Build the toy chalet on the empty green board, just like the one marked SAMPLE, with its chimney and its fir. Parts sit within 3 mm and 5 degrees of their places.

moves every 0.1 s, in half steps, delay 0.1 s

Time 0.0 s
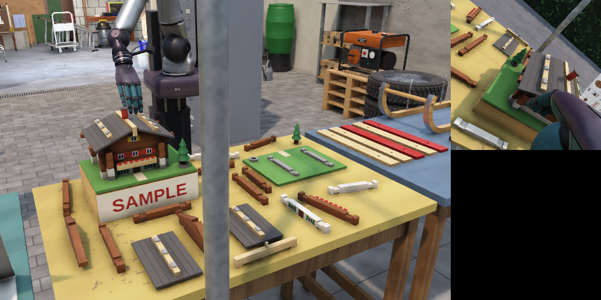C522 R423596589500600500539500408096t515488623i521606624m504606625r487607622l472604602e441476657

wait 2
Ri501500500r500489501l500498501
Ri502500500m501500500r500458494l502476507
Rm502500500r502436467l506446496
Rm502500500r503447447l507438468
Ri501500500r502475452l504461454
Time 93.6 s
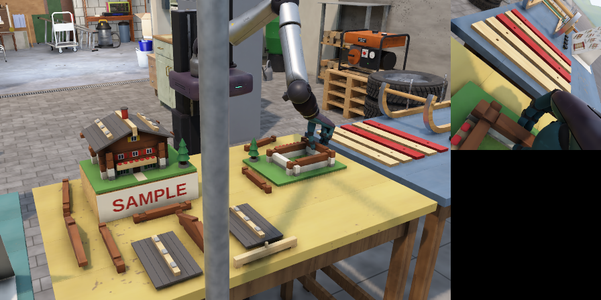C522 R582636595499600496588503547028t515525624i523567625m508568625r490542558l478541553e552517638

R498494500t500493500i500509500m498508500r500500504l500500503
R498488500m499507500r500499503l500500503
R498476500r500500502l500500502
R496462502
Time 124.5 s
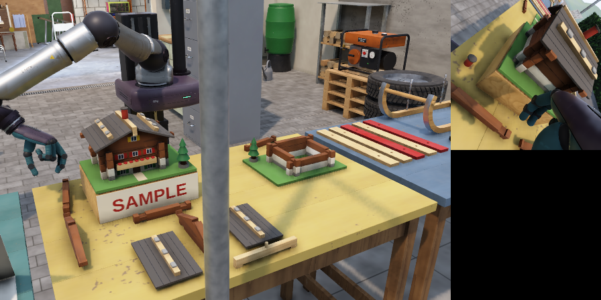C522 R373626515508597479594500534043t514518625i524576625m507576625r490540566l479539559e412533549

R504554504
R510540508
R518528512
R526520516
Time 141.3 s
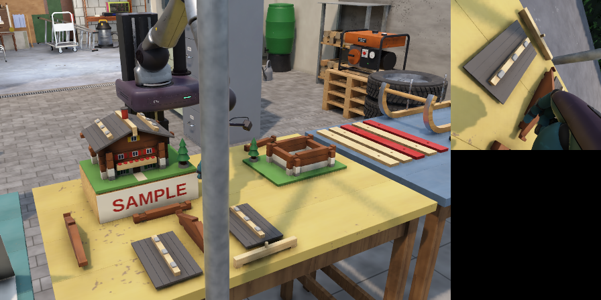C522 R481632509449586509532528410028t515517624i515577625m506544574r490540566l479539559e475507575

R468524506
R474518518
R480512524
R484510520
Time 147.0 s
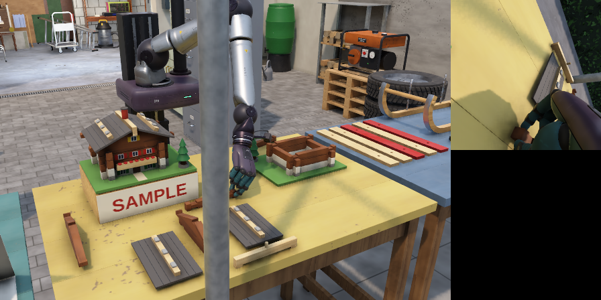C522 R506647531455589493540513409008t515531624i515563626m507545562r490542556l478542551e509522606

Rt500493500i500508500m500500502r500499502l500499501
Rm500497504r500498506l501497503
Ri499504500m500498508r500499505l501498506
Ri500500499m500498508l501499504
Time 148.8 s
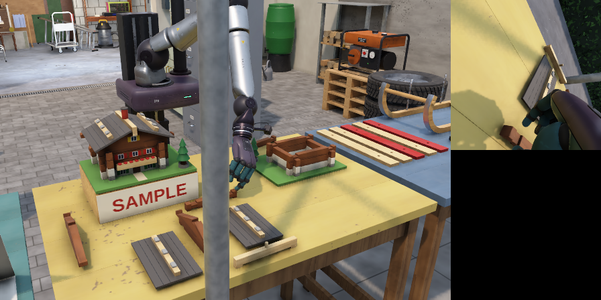C522 R506639531455589492541513409018t515524624i515570626m507544574r490540566l479540560e504514606

hold
hold
Rt500499500i500502500m499500501
Rt500492502i501511502m499501511
Rt500479502i503522502m498513534
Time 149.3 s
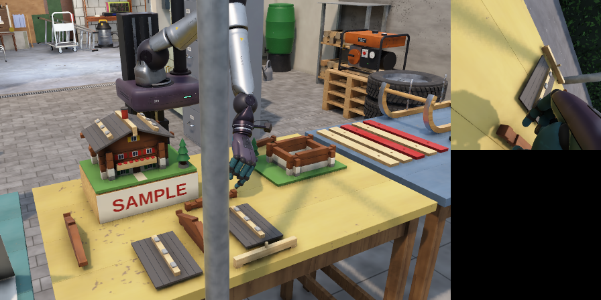C522 R506638531455589493540513409021t514522625i515573626m506544577r490540566l479540560e504514606

Rt501470500i506530499m498543548
Rt501472497i504523497m499557539
Ri506515497m502545518
Rm502526502
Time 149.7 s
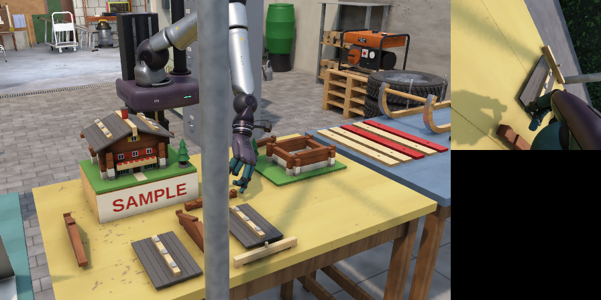C522 R506638531455589493540513409087t515493624i520602626m504589626r490540566l479540560e504514606

Rm502511499
hold
hold
Rm500501500
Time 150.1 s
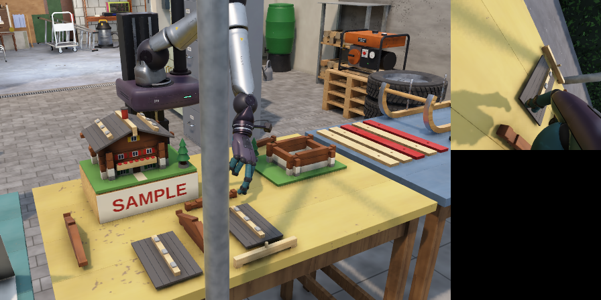C522 R506638531455589493540513409096t515488623i523604625m506606625r490540566l479540560e504514606

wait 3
R498490502t500517501i500488500m500488500
R496478500
R488460496500500496500t500515501i500489500m500488500
R476446488500498492500t500512500i500490500m500488500
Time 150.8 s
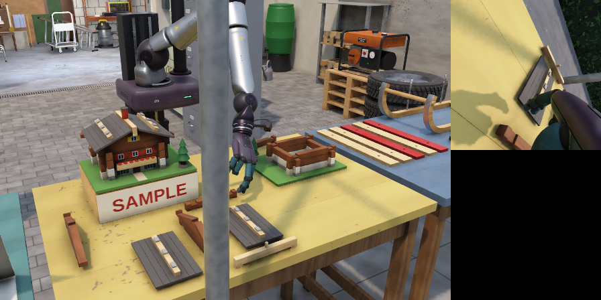C522 R506637531455589492540513409076t516503624i523593625m506596625r490540566l479540560e502511606

R454440474500494482500t499514500i500487500m500488500
R432444462500492472500t500507500m500488500
R418454458500490466500t500504500i500491500m500489500
R420462460500490466500t500502500m500495500e522524514
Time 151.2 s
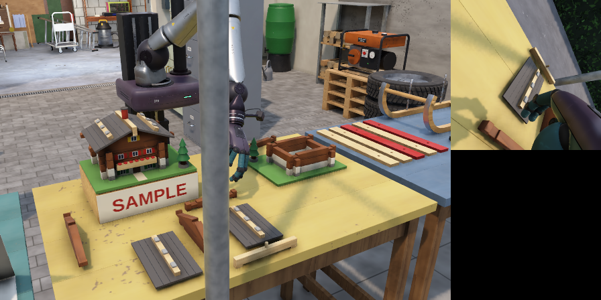C522 R497627525467594491545507411050t515515624i523579625m506580625r490540566l479540560e499506608

R438474468500492474500m500495500e522528500
R460492478500494482500t500499500m500499500e518530490
R478526488t500503499i500497499m500496499r500500499l500500499
R488554496t500499500i500499500m500499500r501500500l500499500
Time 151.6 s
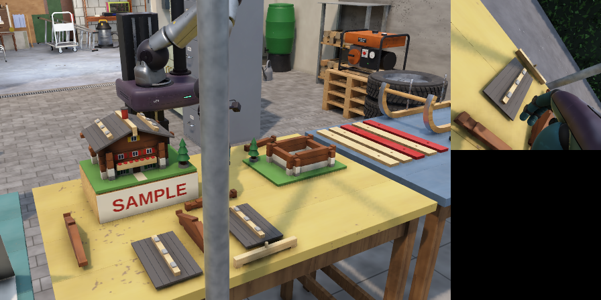C522 R489625521479597490549501413046t515516624i523576626m506576625r490540566l479540560e503512607

R494564498t500505500i500498500m500498500
R496560500t500501500i500501500m500501500r500500501
R498544500t500501500
R496530502m500501500
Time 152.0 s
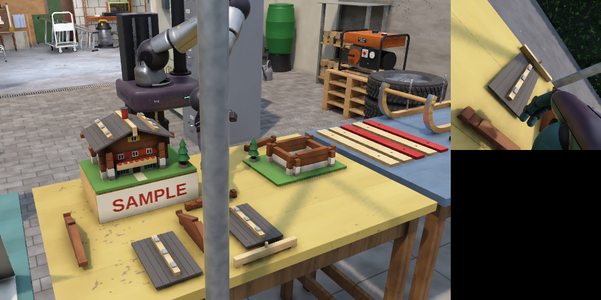C522 R489635521480597490550501413042t515518624i523575625m506575625r490540566l479539560e509523605

hold
hold
hold
hold
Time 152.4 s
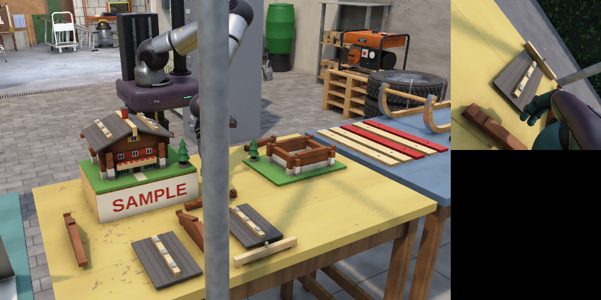C522 R489637521480597490550501413043t515518624i523575625m506576625r490540566l479539560e510525605

R498512502498500500500t500505500i500496500m500495500
R498526502
R498536502i500496500m500495500e522552504
R498540500t500504500i500496500m500495500
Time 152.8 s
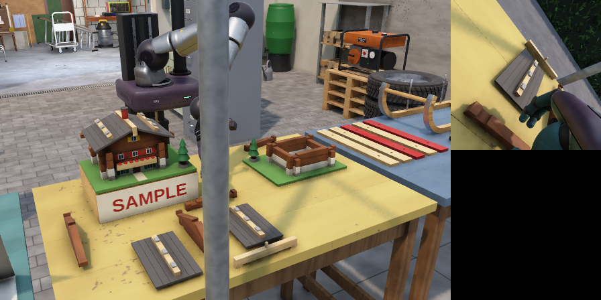C522 R489641521480597489549501413034t515522624i523572625m506571625r490540566l479539560e512529606

R498536500t500503500i500496500m500495500
R498532500t500504500i500496500m500495500
R498524502t500504500i500496500m500495500
R498516502t500504500i500496500m500495500
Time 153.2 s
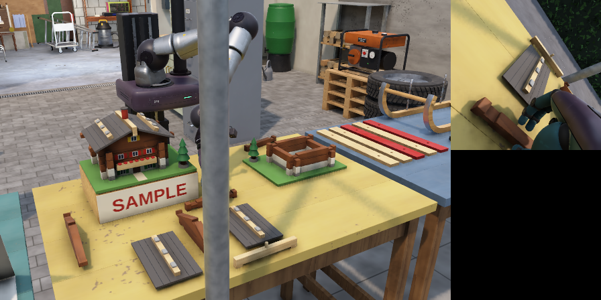C522 R489647521480597489549500413025t515526624i523567625m506565625r490540566l479539560e514536605

R498510502t500504500i500496500m500495500
R498504500t500504500i500496500m500495500
Rt500504500i500496500m500495500
Rt500499500i500496500m500499500
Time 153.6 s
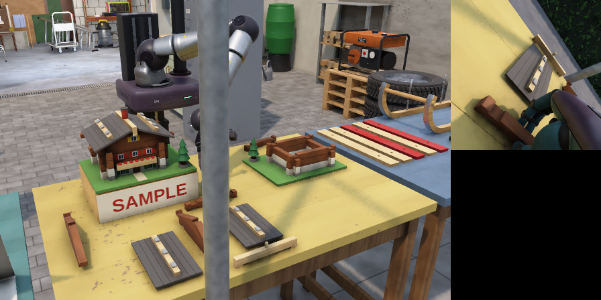C522 R489648521480597489550500413016t515530625i523561625m506560626r490540566l479539560e515537605

Ri500496501m500501500
Ri500496500
Rt500503499i500500499m500498499
Rt501512497i499497498m500494498r500500498l500501499
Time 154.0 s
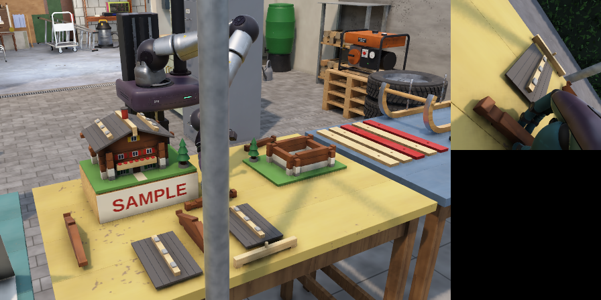C522 R489648521480597489550500413017t515528624i524559626m506561626r490540566l479539560e515537605

R498494502t502520494i499493497m499490496r500500497l501500497
R498484502t502524492i498489496m499489495
R498466500t502522493m499489495r500500497l501501497
R496444500r500500497l501501497
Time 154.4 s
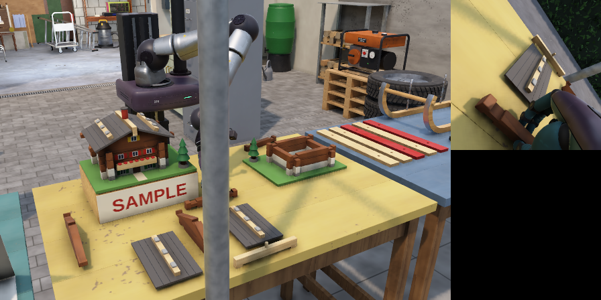C522 R489645521480597489550500413013t516532624i523560625m506559625r490540563l479539556e514535605

R498434504500498498500e478434510
R504438510500494498500r500500497l500500498
R518450522500484500500
R536460538500472500500t501521493r500501497l500500498
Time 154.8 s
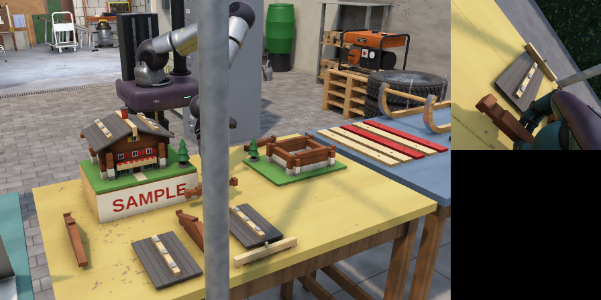C522 R491635523481597488554500416013t516532624i523560625m506559625r490540559l479540554e511525608

R554466558500458500500
R570468574500446500500e498472560
R580470586500436500500r500501498l500501499e496472564
R586470592500432500500e492472564
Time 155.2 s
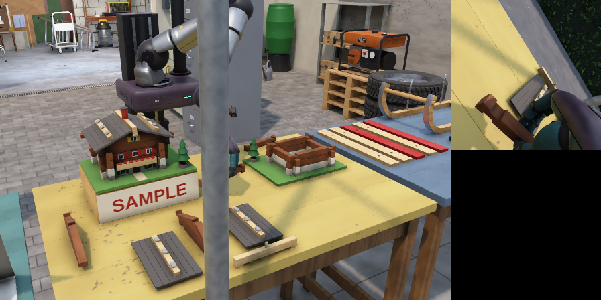C522 R501631533484597483574500433013t515532624i523560625m506559625r490541558l479540552e510520617

R588470592500430500500e488470558
R588470592502430500500r499501499l500501499e484468552
R588470592502430500500e482468546
R588470594502430500500e482470542
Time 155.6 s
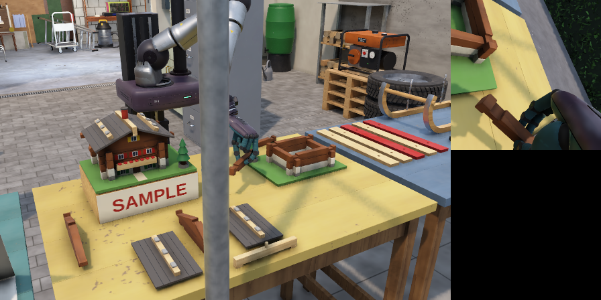C522 R519625550493597478596501472013t515532624i523560625m506559625r490542556l478542551e508515627

R588472594500430498500e482472538
R586474592500430498500e484478534
R586480592500430500500e488486528
R588484590502432500500e494494524
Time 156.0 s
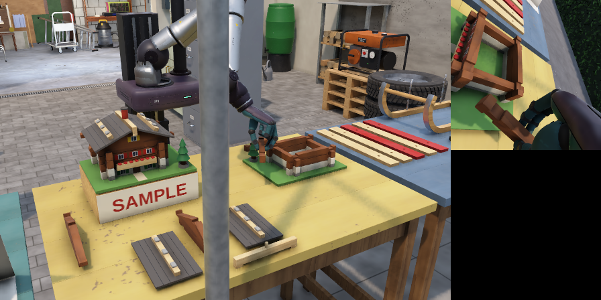C522 R533622563501597476600501507013t515532624i523560625m506559625r490542556l478542551e506511633

R582492586502436500500e500502518
R570500574502444500500e506510514
R554508558500454500500
R536512540500468498500
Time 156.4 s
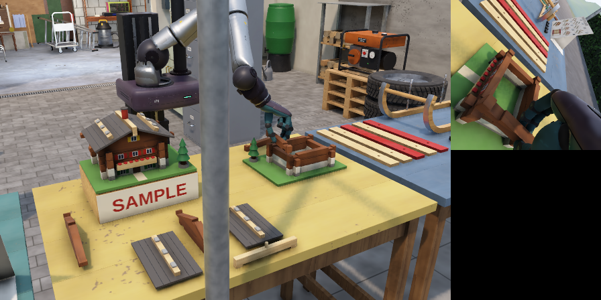C522 R547622576509597479591501542013t515532624i523560625m506559625r490542556l478542551e506512636

R520516524500482498500
R508516512
R500514504
hold
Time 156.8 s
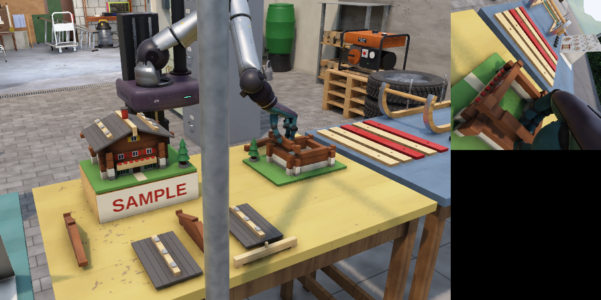C522 R549625578510597479588501547013t515532624i523560625m506559625r490542556l478542551e508514636

R498502500
hold
hold
R498502500500496500500
R496506500500494500500t500520492
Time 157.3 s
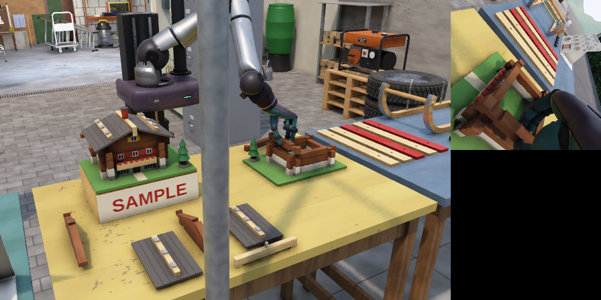C522 R549625578511597479588501548013t515532624i523560625m506559625r490542556l478542551e508514635

R496514502500494500500
R496518502
R496518502
R496514500
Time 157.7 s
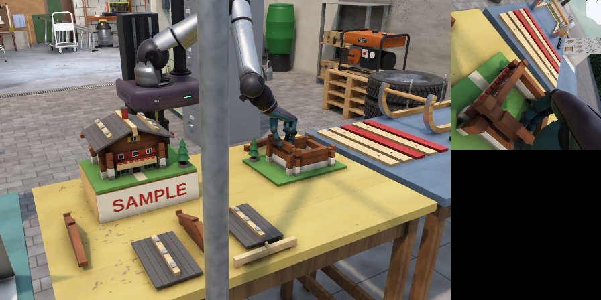C522 R549628578511597480587501550013t515532624i523559625m506559625r490542556l478542551e509516634

R498510500
R498508500
R498506500
R496504500
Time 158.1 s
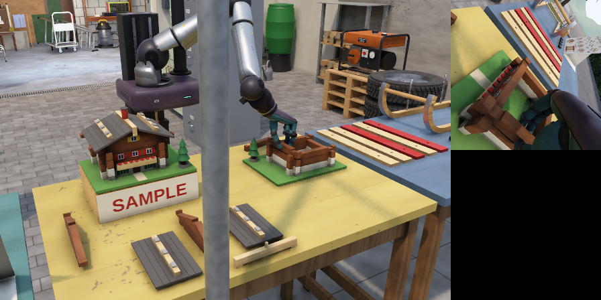C522 R549630578511597480587501550013t515532624i523560625m506559625r490542556l478542551e510517634

hold
hold
R498502502502500502500
R498500500504502504500
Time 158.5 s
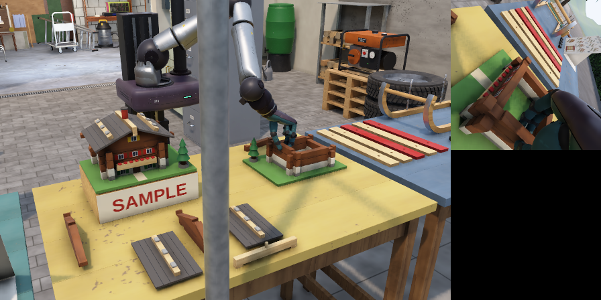C522 R549630578511597480587501550013t515532624i523560625m506559625r490542556l478542551e510518633

hold
hold
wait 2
R498502502t500510497i500495498m500494497
Rt499500500i500499500m500499500
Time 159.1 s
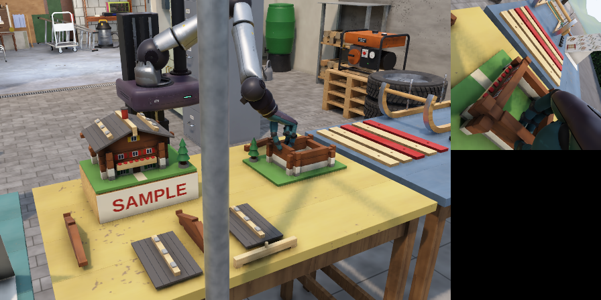C522 R549630578509598481587501549013t515532624i523560625m506559625r490542556l478542551e510518633

Rt500498500i500502500m500502500
Rt500497500i500505500m500505500
Rt500495500i500507500m500508500r500499502l500499501
Rt501495500i500506500m500507500r501497503l501497503
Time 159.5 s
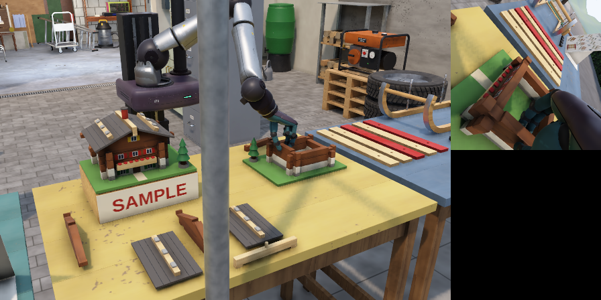C522 R549631578509598481587501549021t514528624i523564625m506564625r490542556l478541551e510518633

Rt501498500r500498506l501498505
Rr500499504
R498494500t500496500i500506500m500505500r500500503l500500502
R498484500r500500502l500500502
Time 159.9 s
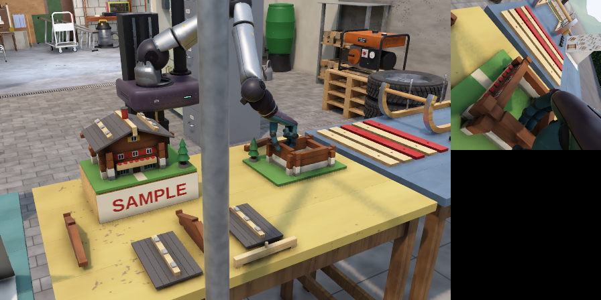C522 R549631578509598481587501549027t515525624i523568625m506568625r490540562l479539556e510518633

R496470500r500500502
R496456502r500500502e484476512
R494452508500504500500r500500502l500500502e480472522
R494458518500512500500r500500502
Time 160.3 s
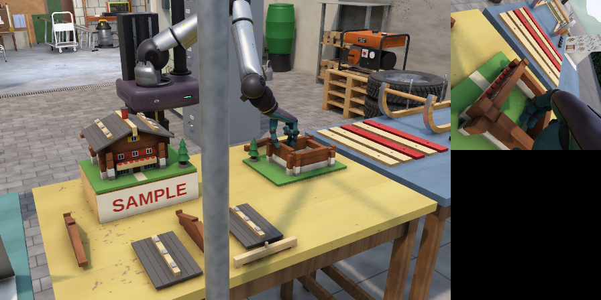C522 R549625578509598481587501549037t515521624i523573625m506573625r490540564l478539558e508514635

R490470536498524502500r500500502
R486480556498540504500l501500501
R480488576498552506500
R476494588498562508500
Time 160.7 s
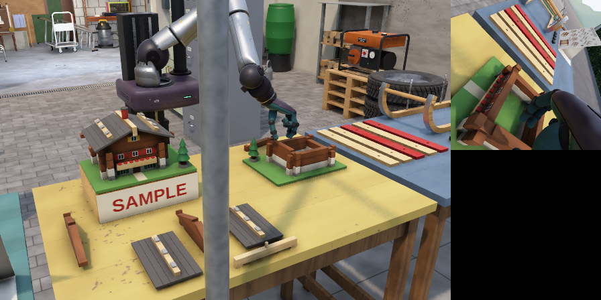C522 R548621584505598480594503535037t515521624i523573625m506573625r490540566l479539559e502508645

R474502594498566508500e432468606
R474510598498570508500
R474518598498570508500
R474526598498570508500
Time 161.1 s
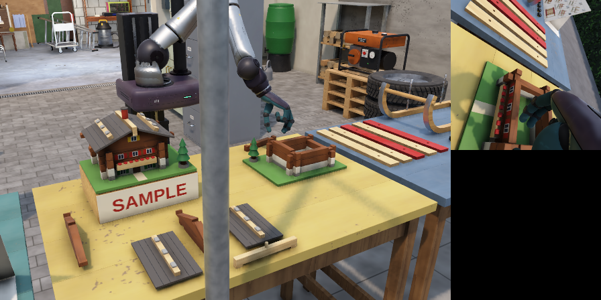C522 R543622602491598480599508492037t515521624i523573625m506573625r490540566l479539559e491503661

R474532596500570508500
R474534594500570508500
R476534592500570508500
R476534592502570508500
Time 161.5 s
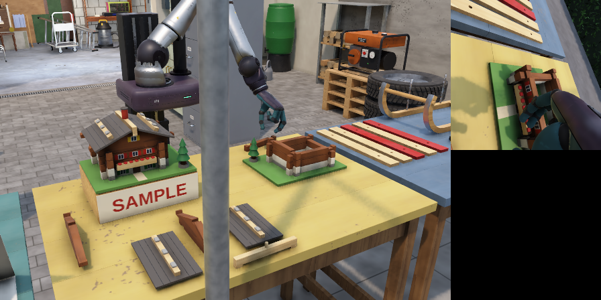C522 R539628618480597486588512454037t515521624i523573625m506573625r490540566l479539559e486498660

R474538586504564508500
R474542576504554508500e528524502
R480546556502540506500
R488550536502528504500
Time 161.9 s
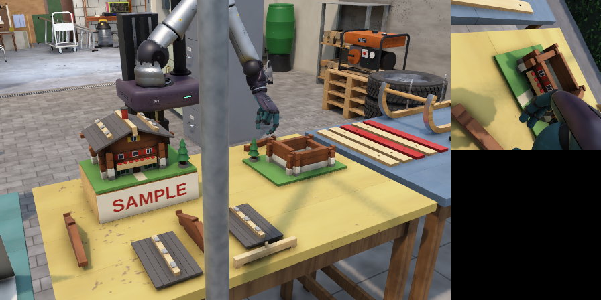C522 R536634631474596495569516430037t515521624i523573625m506573625r490540566l479539559e490501660

R492546518
R496536508
R496522502
R498510500
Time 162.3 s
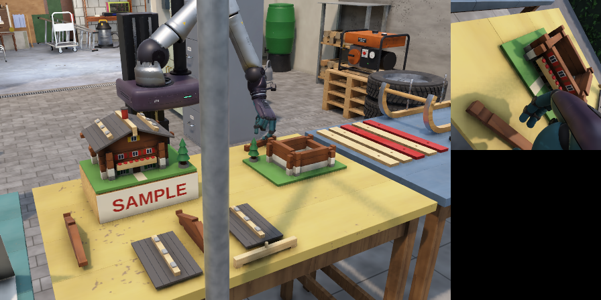C522 R535641634472596498562517424037t515521624i523573625m506573625r490540566l479539559e494506663

hold
hold
hold
R498508500t500504500i500496500m500495500
R498518500
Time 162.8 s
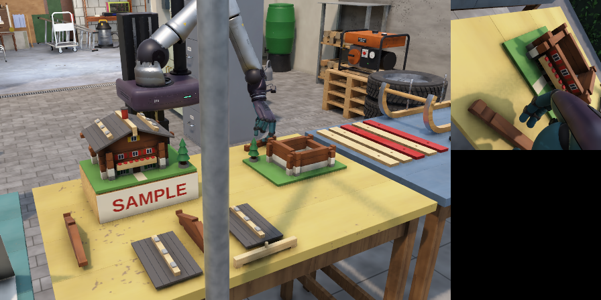C522 R535642634472596499562517424036t515521624i523572625m506572625r490540566l479539559e494507663

R498526500m500495500
R500526500t500503500i500496500m500495500
R498522500m500495500
R498516500t500503500i501496500m500495500
